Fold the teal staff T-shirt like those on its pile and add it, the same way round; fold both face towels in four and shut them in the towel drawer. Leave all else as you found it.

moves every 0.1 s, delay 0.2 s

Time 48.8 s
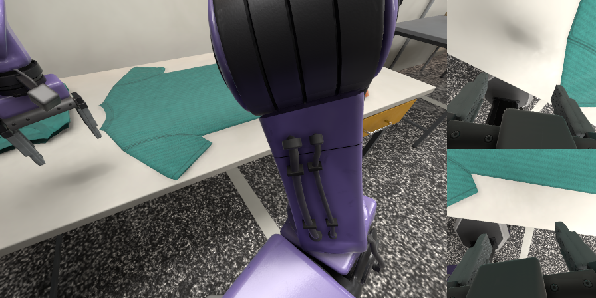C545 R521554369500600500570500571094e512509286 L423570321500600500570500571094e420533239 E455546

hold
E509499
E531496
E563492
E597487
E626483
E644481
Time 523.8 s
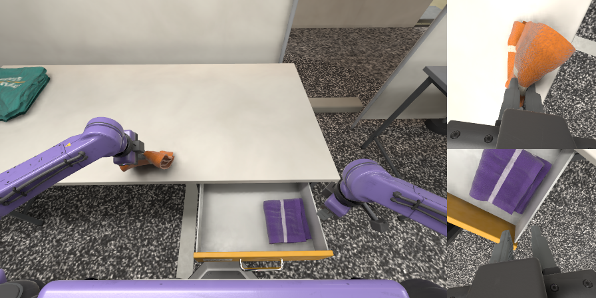C554 R579651299500600500576500565029e635579239 L431637344499593535512535407010e373589264 E500554

L510481502490488497500
L511483502490487497500
L513484502490487497500
L514485502491487497500
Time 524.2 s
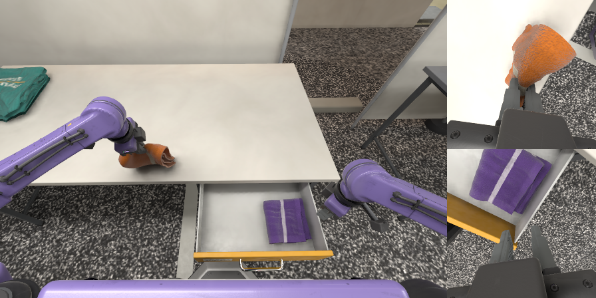C554 R579651299500600500576500565029e635579239 L433631345498596526522526406010e376588269 E500554

L515486502491487497500
L516488501491487497500
L516490501491488497500
L512493500494491498500
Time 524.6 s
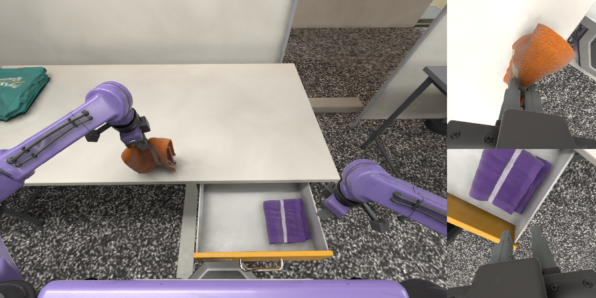C554 R579651299500600500576500565029e635579239 L437627346499599517536516408010e379587277 E500554

L507496500
hold
hold
hold
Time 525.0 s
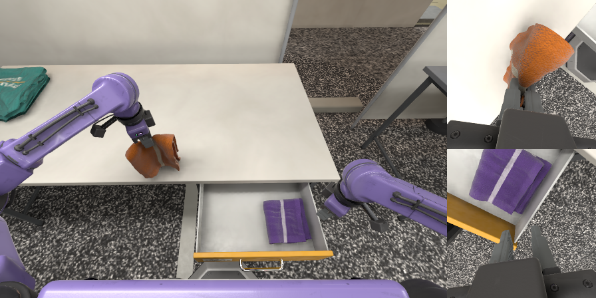C554 R579651299500600500576500566029e635579238 L441625346499599510544509411009e382585282 E500554

hold
hold
hold
hold
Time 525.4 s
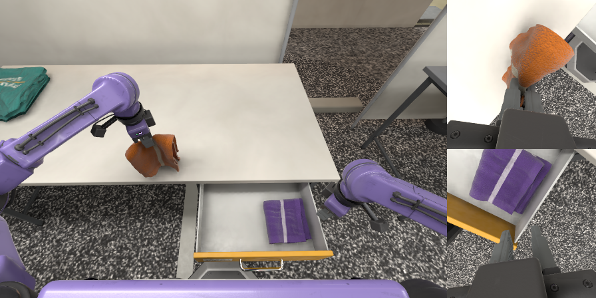C554 R579651299500600500576500566029e635579239 L441625346499599510544509411009e383585282 E500554

hold
hold
hold
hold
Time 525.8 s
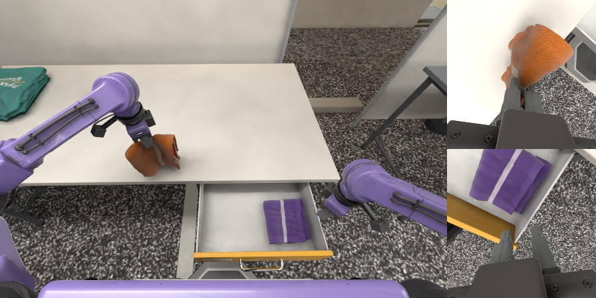C554 R579651299500600500576500565029e635579239 L441625346499599510544509411009e383585282 E500554

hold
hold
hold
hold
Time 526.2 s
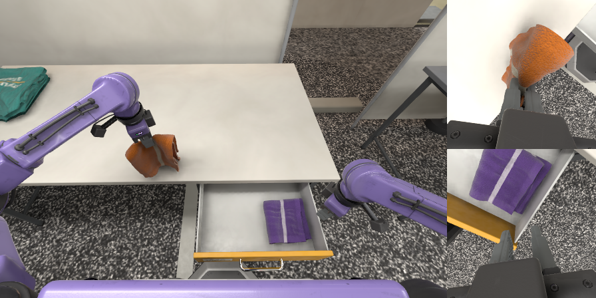C554 R579651299500600500576500565029e635579239 L441625346499599510544509411009e383585282 E500554

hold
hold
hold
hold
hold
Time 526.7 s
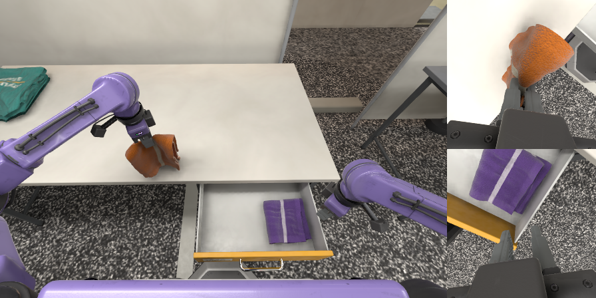C554 R579651299500600500576500565029e635579239 L441625346499599510544509411009e383585282 E500554

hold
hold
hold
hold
L507498496498494499500
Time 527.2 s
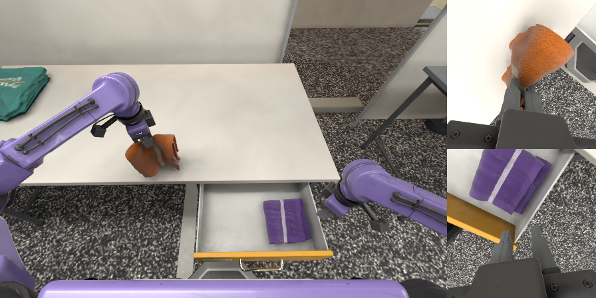C554 R579651299500600500576500566029e635579239 L441625346499599510544509411009e383585282 E500554

L514496492498488499500e505498507
L520495489497483499500e507496510
L522495487497481499500e508497510
L523495485497480499500e508495510
L524496484497480499500e509493511
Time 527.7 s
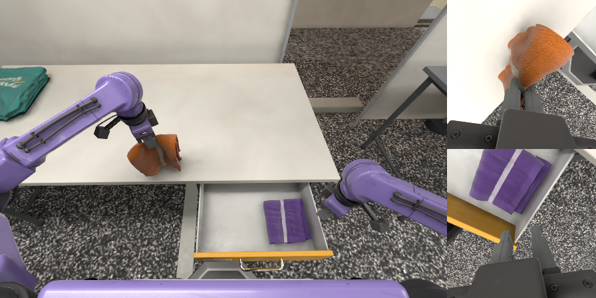C554 R579651299500600500576500565029e635579239 L444624344499600508552508415009e384585283 E500554

L524497482497480499500
L525498482496481499500
L525498481496481498500
L525499481497481499500
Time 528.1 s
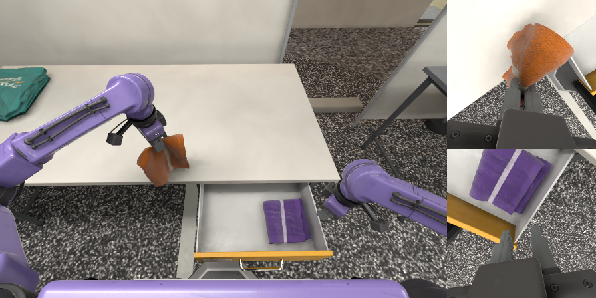C554 R579651299500600500576500565029e635579239 L451623340499600505569505428009e386583287 E500554

L525499480497480499500
L526499479497480499500
L526499477498481500500e510495510
L528500475499482501500
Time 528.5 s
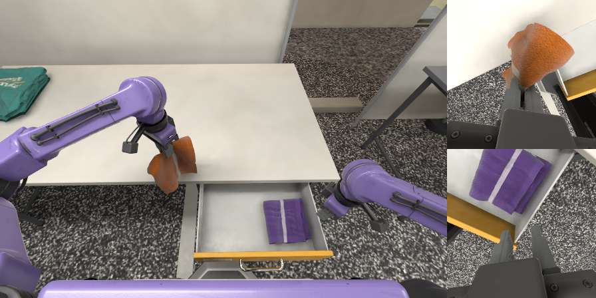C554 R579651299500600500576500566029e635579239 L459623334499600501582502443009e389580289 E500554

L529501471500483502500
L530502469500483502500
L530503467500483502500
L530504466500483502500e520490515
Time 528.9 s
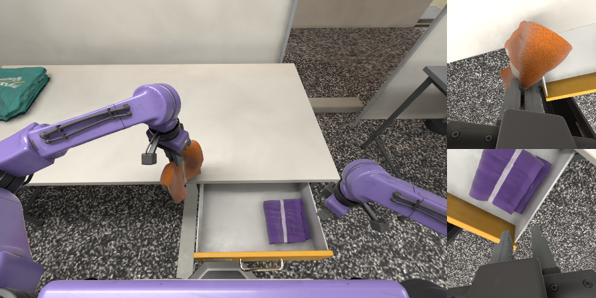C554 R579651299500600500576500565029e635579239 L467622326498600500592501460009e392578293 E500554

Re500498501 L530505467500482502500e520492516
L528506469501482502500e523494515
L526507472501482502500
L523508477501483503500
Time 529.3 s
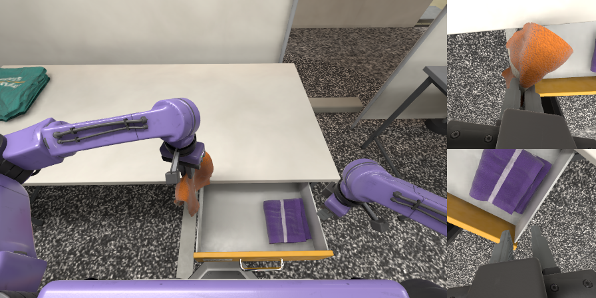C554 R579651299500600500576500565029e635579239 L477623316496600500597504477009e397574297 E500554

L521513481500487504500
L519519485500491504500
L517528488500494505500e526510512
L515536490501496506500e525516511
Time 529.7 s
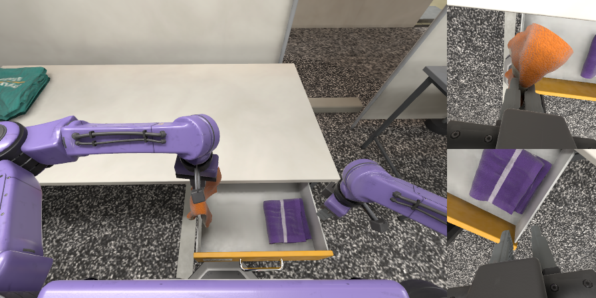C554 R579651299500600500576500565029e635578239 L484626308493600500600507494009e405573302 E500554

L512540492501497506500e524520509
L509542494501497506500e522521507
L505540496500498506500
L503537498500498505500
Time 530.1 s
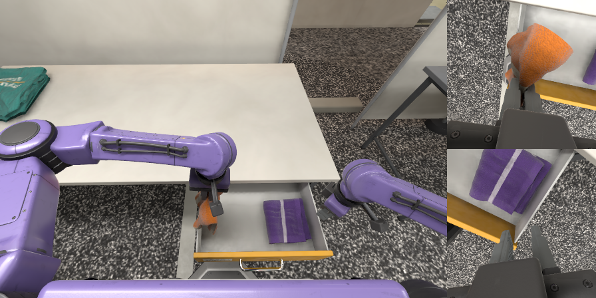C554 R579651299500600500576500565029e635578239 L489636305487599499599513499009e413576305 E500554

L501534499500499505500
L500533500500499505500e513517501
L499532500500500505500e513519500
L500529500500500505500
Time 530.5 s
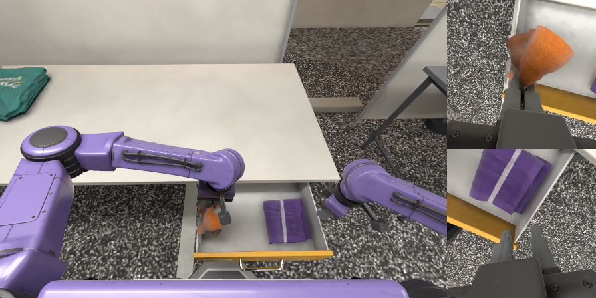C554 R579651299500600500576500566029e635578239 L491648304481598499598519501009e418582307 E500554

L500521500
L500512500
hold
hold
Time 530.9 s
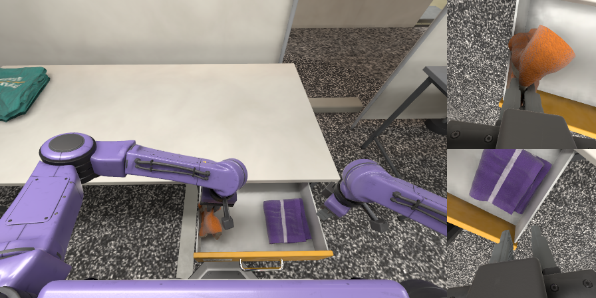C554 R579651299500600500576500565029e635578239 L491658304476597499597524501009e422587307 E500554

hold
L499499500501500501500
hold
hold
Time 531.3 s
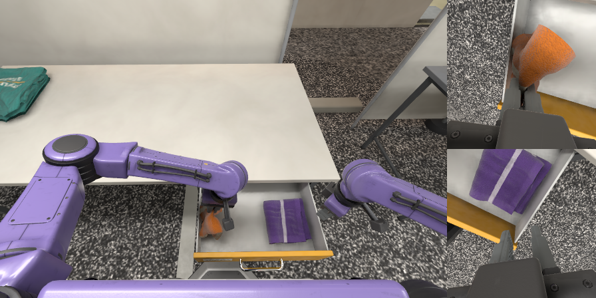C554 R579651299500600500576500566029e635578239 L491659304476597499597524501009e422588307 E500554

L500500500
hold
hold
hold
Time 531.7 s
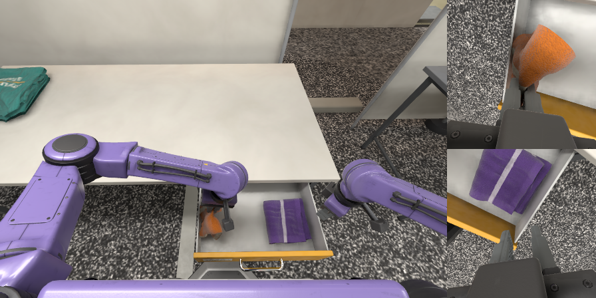C554 R579651299500600500576500565029e635578239 L491659304476597500597524501009e422587307 E500554

hold
L504502500500500501500
L508504500500500502500
L512507500
L514508500500499502500
L515508500500499502500e518506502
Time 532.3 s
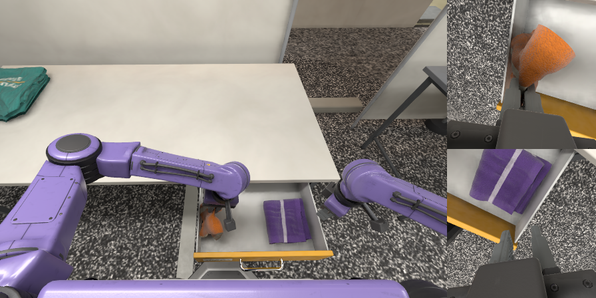C554 R579651299500600500576500565029e635578239 L492659304475597499597525501009e423588307 E500554

L515508500500500502500e519508501
L515508500500500502500
L515509500500500502500
L515509500500500502500
